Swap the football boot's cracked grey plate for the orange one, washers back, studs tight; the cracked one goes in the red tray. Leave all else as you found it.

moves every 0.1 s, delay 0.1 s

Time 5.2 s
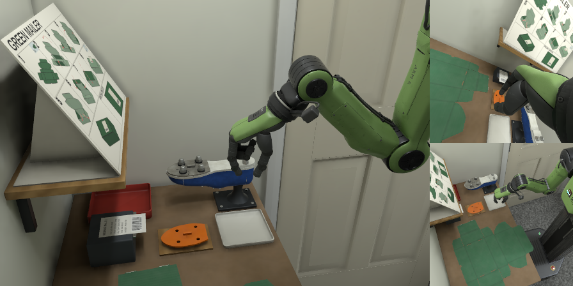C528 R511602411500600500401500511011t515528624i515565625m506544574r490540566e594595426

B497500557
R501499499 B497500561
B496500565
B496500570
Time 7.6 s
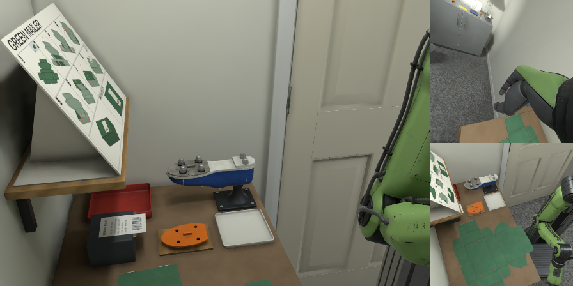C528 R561602283500600500465500406011t515528624i515565625m506544574r490540566e566595368

B498500539
B498500533
B498500526
B499500520
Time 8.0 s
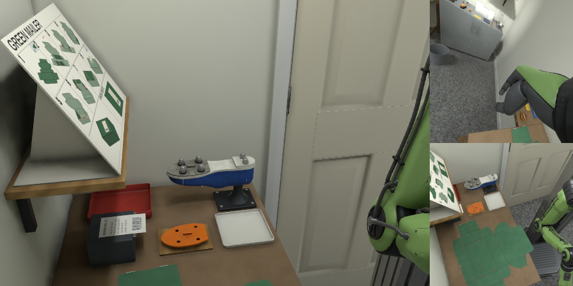C528 R572602278500600500475500403011t515528624i515565625m506544574r490540566e568595361

B500500513
R499500500 B499500506
B495500499
B485500493
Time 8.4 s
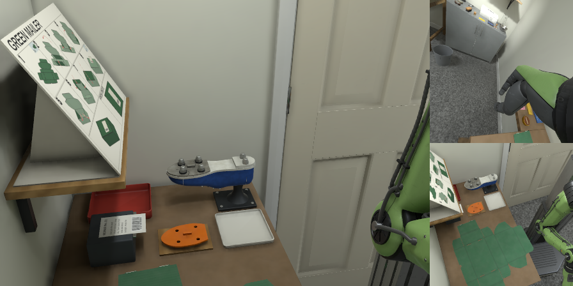C528 R575602276500600500479500402011t515528624i515565625m506544574r490540566e569595359

B471500487
B458501483
B448501478
B441501476
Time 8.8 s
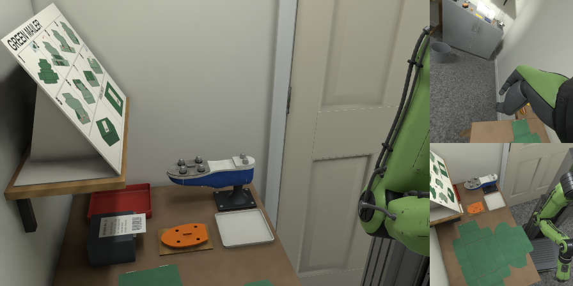C528 R570602292500600500474500403011t515528624i515565625m506544574r490540566e568595373

B438501474
B439502473
R500500500 B443502474
R500500500 B449501479
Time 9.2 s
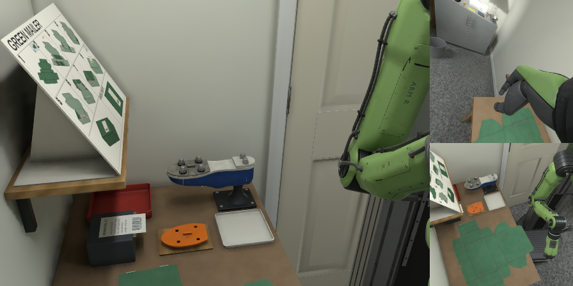C528 R564602324500600500466500406011t515528624i515565625m506544574r490540566e568595403

B459501483
B471500487
R500501496 B485500494
hold
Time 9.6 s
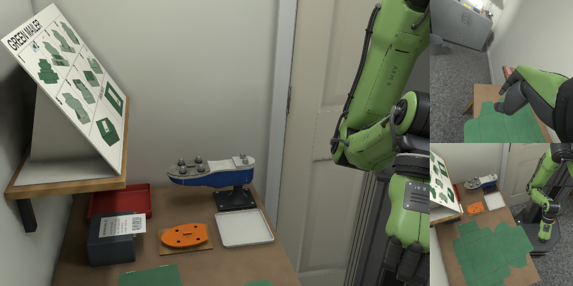C528 R563601344500600499462499407011t515528624i515565625m506544574r490540566e570595425

hold
hold
hold
hold
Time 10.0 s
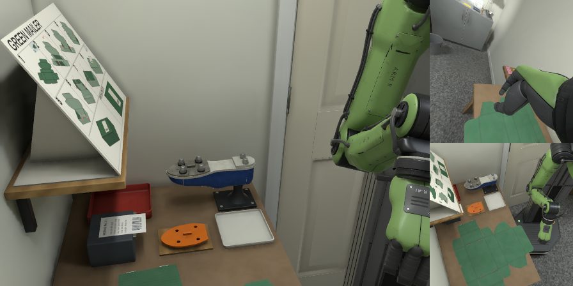C528 R562602342500600500462500407011t515528624i515565625m506544574r490540566e571595426

hold
hold
hold
B500500498
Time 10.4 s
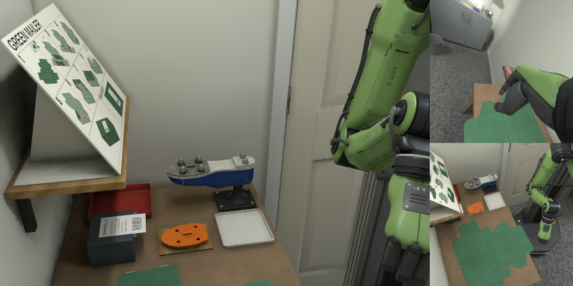C528 R562602343500600500462500408011t515528624i515565625m506544574r490540566e570595426

B499500491
B499500482
B499500472
B498500463
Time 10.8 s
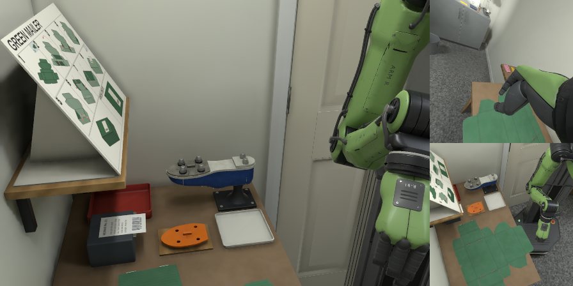C528 R559602346500600500459500409011t515528624i515565625m506544574r490540566e570595428

R499500500 B497500455
B497500448
B497500440
R500500501 B497500434
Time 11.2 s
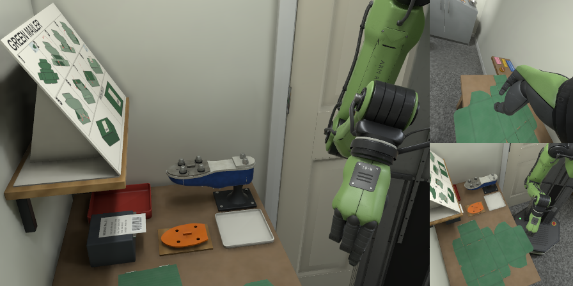C528 R547602358500600500446500416011t515528624i515565625m506544574r490540566e570595436

B496500429
B496500425
B496500422
R500499501500500500500 B495500419
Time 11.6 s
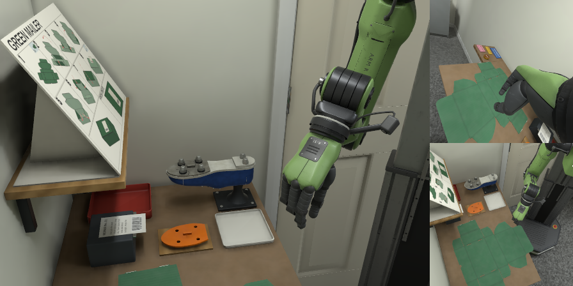C528 R533602379500600500429500429011t515528624i515565625m506544574r490540566e572595451

B495500418
B496500418
B496500418
B495500420
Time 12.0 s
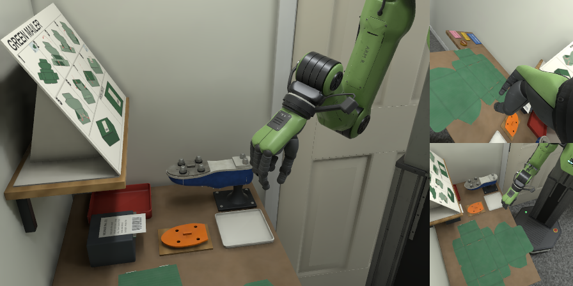C528 R523602407500600500414500449011t515528624i515565625m506544574r490540566e578595466

B495500423
R501500500 B496500427
B497500432
B497500438
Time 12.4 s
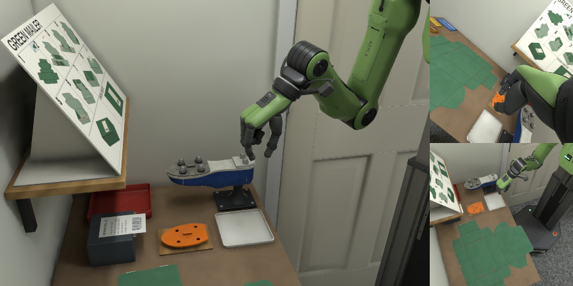C528 R520602433500600500405500469011t515528624i515565625m506544574r490540566e587595479

R499500499 B497500445
B497500452
B497500460
B498500469
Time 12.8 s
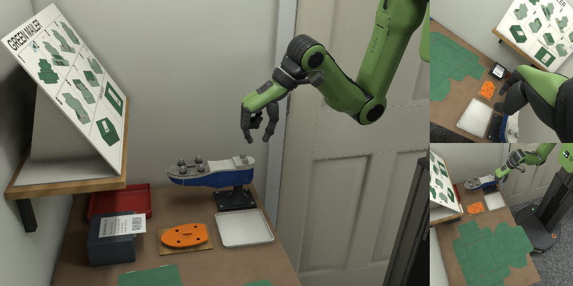C528 R521602452500600500401500485011t515528624i515565625m506544574r490540566e595595487

B499500478
R499500499 B499500487
hold
R500500499
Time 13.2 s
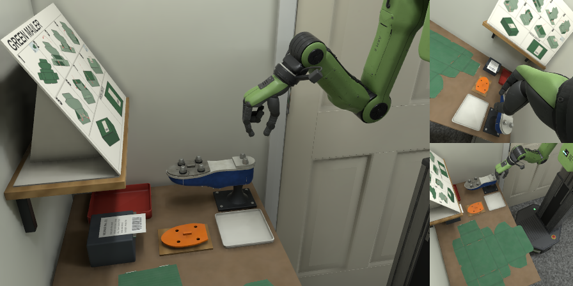C528 R522602459500600500400500491011t515528624i515565625m506544574r490540566e599595490

hold
hold
hold
R500503500
R500509500e500509500
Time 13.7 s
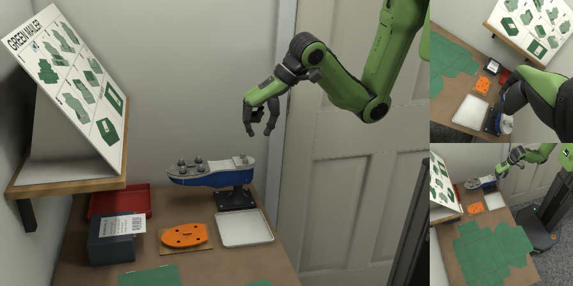C528 R522602458500600500400500491011t515528624i515565625m506544574r490540566e599595490

R500516500e499518500
R500522500e500522500
R500526500e504521501
R500525500e503521500
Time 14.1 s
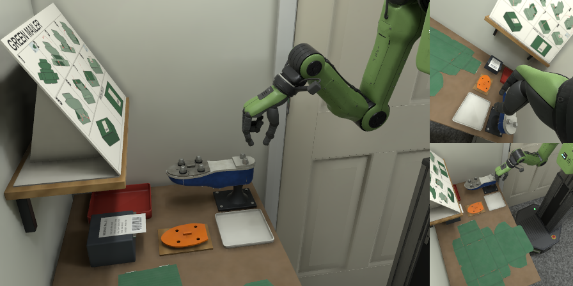C528 R522610458500600500400500491011t515528624i515565625m506544574r490540566e600601490

R500522500e501521500
R500520500e500521500
R500520500e500521500
R500520499e500521500
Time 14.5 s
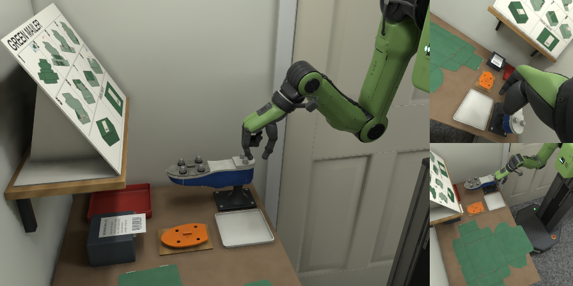C528 R522620459500600500400500491011t515528624i515565625m506544574r490540566e600610490

R500520499e500521499
R500518499e499521499
R500513500e496520499
R500506500
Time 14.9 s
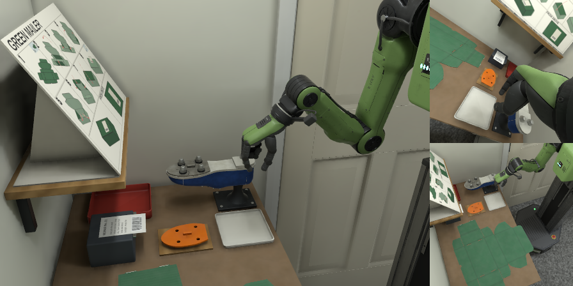C528 R522628458500600500400500491011t515528624i515565625m506544574r490540566e600619490

hold
hold
hold
hold
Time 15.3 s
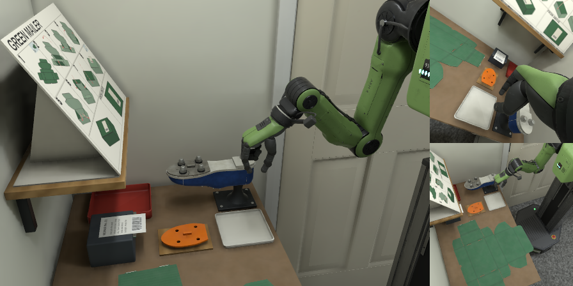C528 R522629458500600500400500491011t515528624i515565625m506544574r490540566e599622490

R495500504500503500500
R488498510500507500500
R479497517500512500500
R472496523500516500500
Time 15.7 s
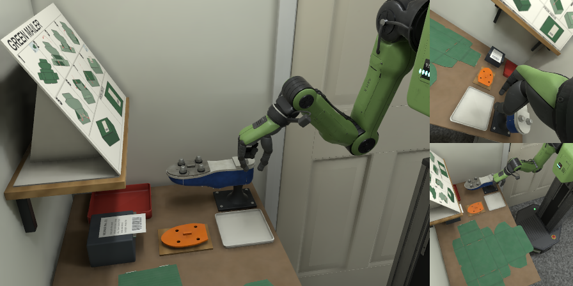C528 R519628461500600500400500498011t515528624i515565625m506544574r490540566e597621492

R468495527500518500500
R467494529500518500500
R466494530501518500500
R465494531501518500500
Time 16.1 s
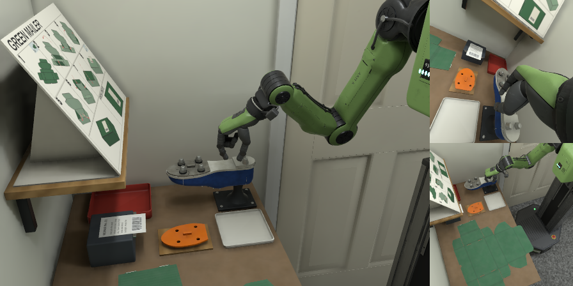C528 R505626472501600500403501524011t515528624i515565625m506544574r490540566e584617499

R462493532500518501500
R462494533500518501500
R467500530500514500500
R475507523501509500500
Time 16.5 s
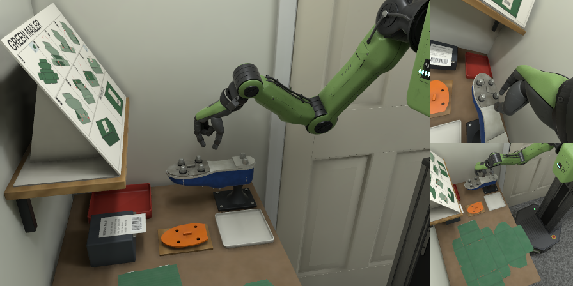C528 R489624486500600499413501548011t515528624i515565625m506544574r490540566e570611504

R486511514
R496512505500500501500
R501508501
hold
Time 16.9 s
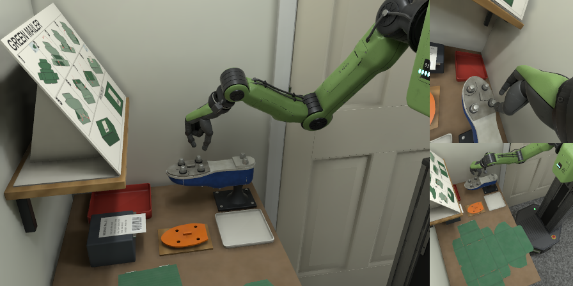C528 R483628490500600500415501553011t515528624i515565625m506544574r490540566e567608505

hold
hold
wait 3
R499505500500499500500
R498511500500498500500
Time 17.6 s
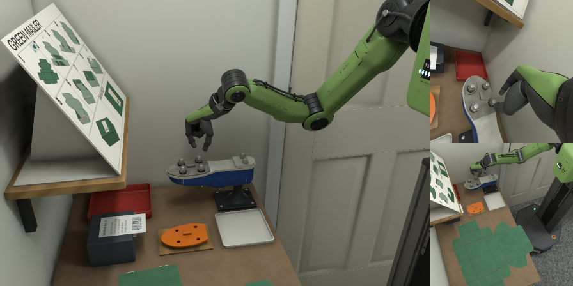C528 R484629490500600500415500552011t515528624i515565625m506544574r490540566e568609505

R498517501500497500500
R498520501500497500500
R499517500500497500500
R500511500
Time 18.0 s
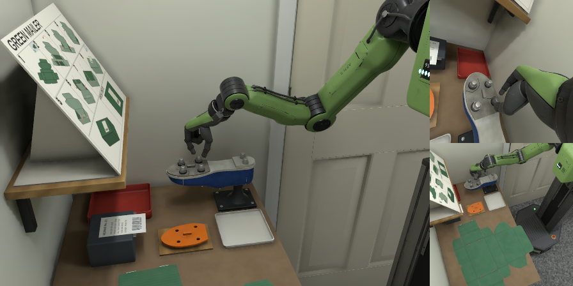C528 R483635491500600500413500549011t515528624i515565625m506544574r490540566e570610505

R502505504501500499500
R504501508502501499500
R503500507
hold
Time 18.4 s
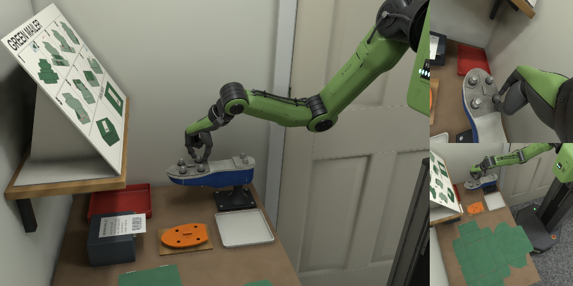C528 R483638492501600501413500549011t515528624i515565625m506544574r490540566e571610506

R500499500
hold
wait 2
R510500498
R516500493499499500500
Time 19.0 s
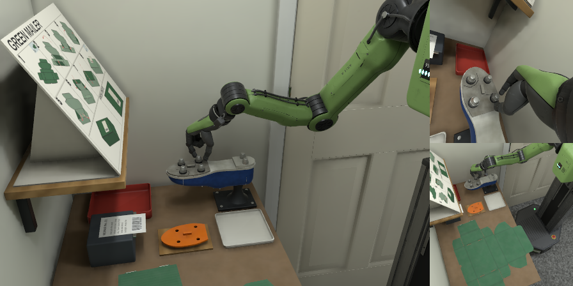C528 R484638493501600502413500549011t515528624i515565625m506544574r490540566e571610507

R504500484497497502500
R485500478495496503500
R471500487497498501500
R470500504501501499500i501492498
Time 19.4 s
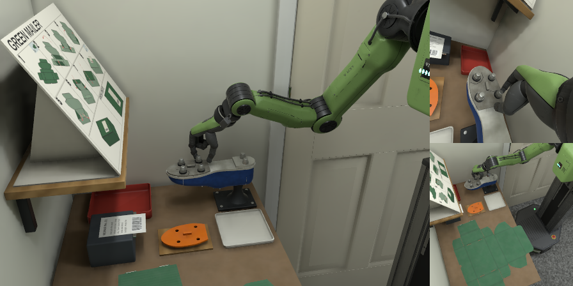C528 R485638489498600498411500546015t515528624i514572626m506544574r490540566e573612505

R490499519504503498500i500498499
R514499525505504498500
R530500513503502499500
R532503496500499500500
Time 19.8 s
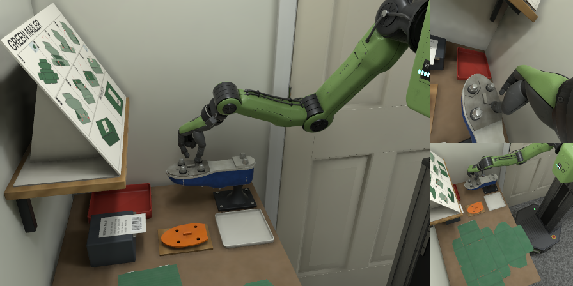C528 R479637493501600502413500549012t526527624i515565625m506543574r490540566e568609505

R511502482496497502500t490502500
R487501476495496502500t498501500
R471500486
R470500502501500499500i501493500
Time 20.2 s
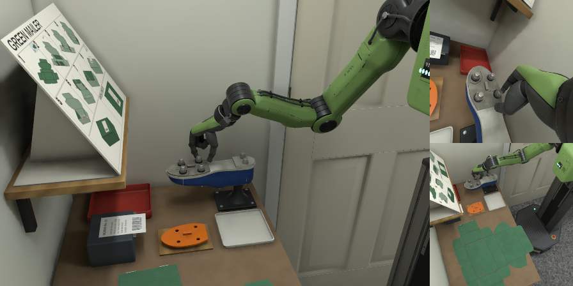C528 R485638489499600498412500547014t513528624i514572626m506543574r490540566e573611505

R490499519504503498500t501500500
R514499525505504498500i500499500
R529500512503502499500
R532502496500499500500t489500500
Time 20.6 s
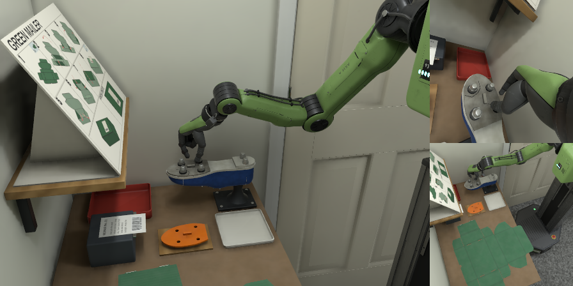C528 R479637493501600502413500549012t527528624i515565626m506543574r490540566e568609505

R512502483497497502500t489501500
R487500477495496502500t498500500
R470499486497498501500
R470500502501500499500i501493499
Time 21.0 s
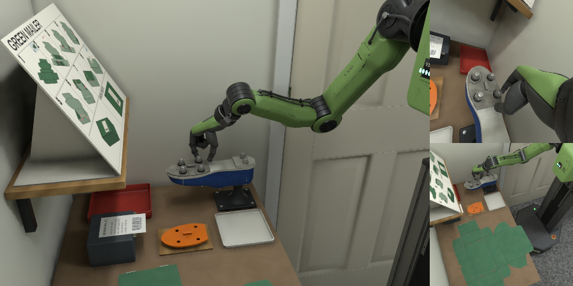C528 R485638489499600498412500547015t513528625i514571626m506543574r490540566e573611505

R490499518504503498500i500498500
R514499524505504498500
R529500512503502499500
R532503495500499500500t489501500
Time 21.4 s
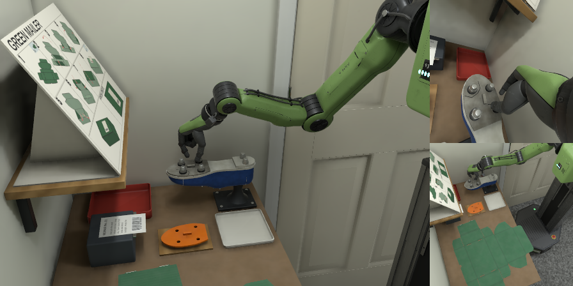C528 R479637493501600502413500549012t526527625i515566626m506543574r490540566e568609505

R512502482496497502500t491502499
R487500477495496502500t498501500
R470499486
R470500502501500499500t501500500i501493498
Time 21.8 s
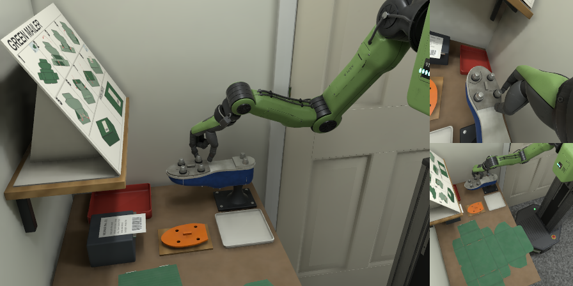C528 R485638489499600498412500547014t513528624i514572627m506543574r490540566e573611505

R490500518504503498500t501500500
R514499525505504498500i500499500
R529500512503502499500i500501501
R532502496500499500500
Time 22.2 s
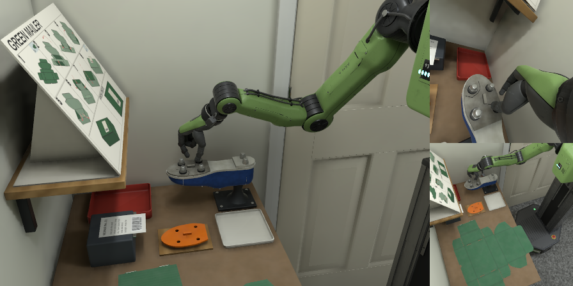C528 R479637493501600502413500549012t526527624i515565625m506543574r490540566e568609505

R511502482496497502500t491502499
R487501477495496503500t498500500
R471500486497498502500i501497499
R470500502501500499500t501500500i501493498
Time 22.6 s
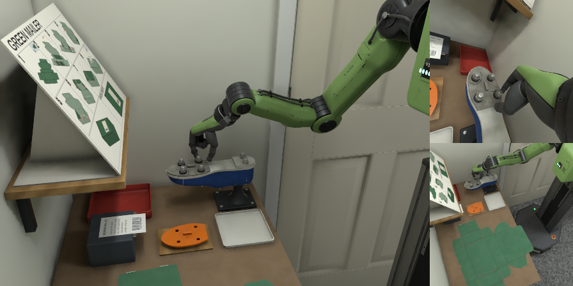C528 R485637489499600498412500547014t513528624i514572627m506543574r490540566e573611505

R490499518504503498500t501500500
R514499525505504497500
R529500512503502499500i500500501
R532503496500499500500i500501501
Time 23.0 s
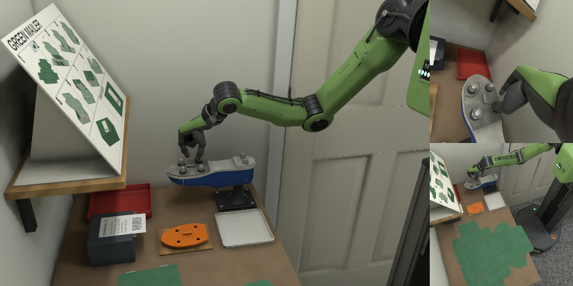C528 R479637493501600502413500549012t526527624i515565625m506543574r490540566e568609505

R512502483497497502500t492502499
R487500477495496502500t499501500
R470500486i501497499
R470500502501500499500i501493498
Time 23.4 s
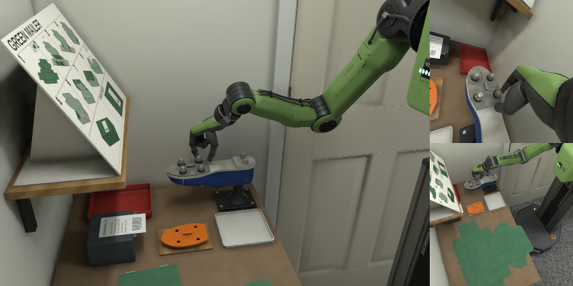C528 R485637489499600498412500547015t514528624i514572626m506543574r490540566e573611505

R490499518504503498500i500497499
R514499524505504498500i500499500
R529500512503502499500i500500501
R532502496500500500500
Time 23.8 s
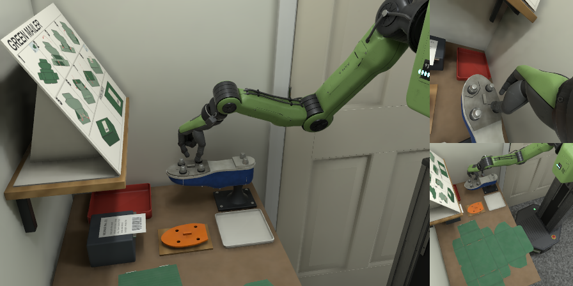C528 R479637493501600502413500549012t526528625i515565625m506543574r490540566e568609505

R511502483496497502500t491501499
R487501477495496503500t498500500
R471500486497497501500i501497499
R470500502501500499500t501500500i501493498
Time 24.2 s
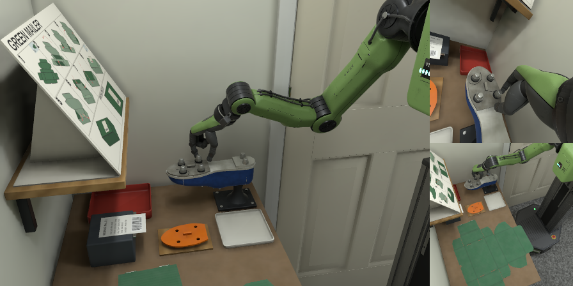C528 R485637489499600498412500547015t514528624i514571627m506543574r490540566e573611505

R490499518504503498500i500498499
R514499524505504498500
R529500512503502499500
R532502496500499500500
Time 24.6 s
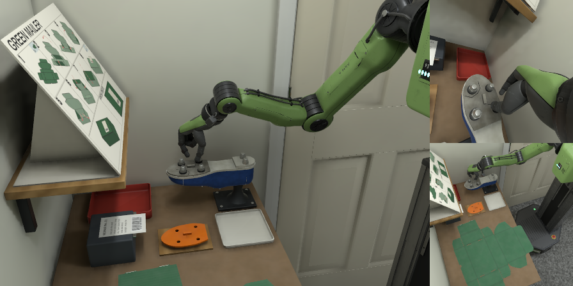C528 R479637493501600502413500549012t526527624i515565625m506543574r490540566e568609505

R511502482496497502500t492502499
R487501476495496502500t498501500i500501501
R470500486
R470502502501500499500t501500500i501493499
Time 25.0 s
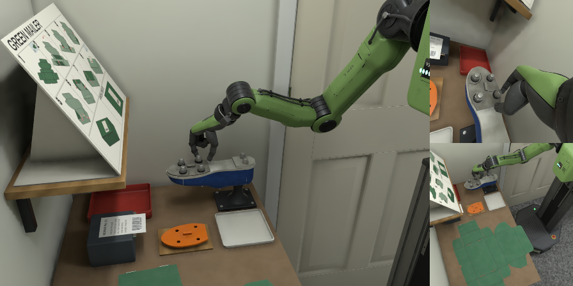C528 R485637489499600498412500547014t514528624i514572626m506543574r490540566e573611505

R490500518504503498500i500497499
R513499526505504498500i500499500
R521499517
R518502505t490501500
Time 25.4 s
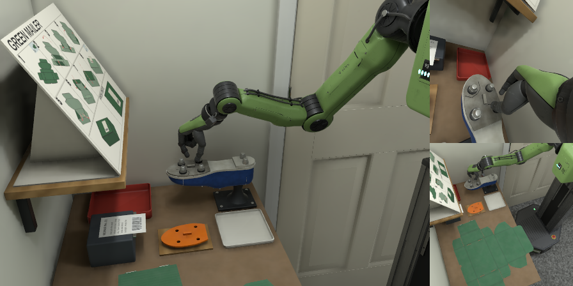C528 R479637493500600502413500549012t526527624i515565625m506543574r490540566e568609505

R506503495499499500500t488504500
R496501488497498501500t496501500
R495500489t499500500
R498500494
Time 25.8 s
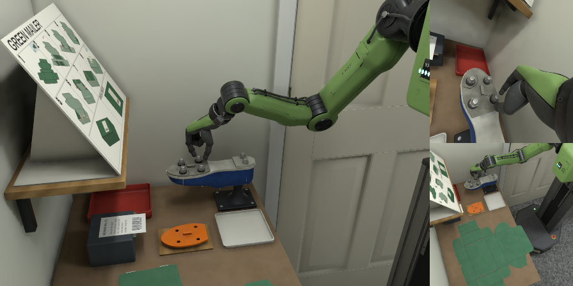C528 R483637492501600501413500549011t514528624i515566626m506543574r490540566e571610506

R500499498500499500500t501500500
hold
hold
hold
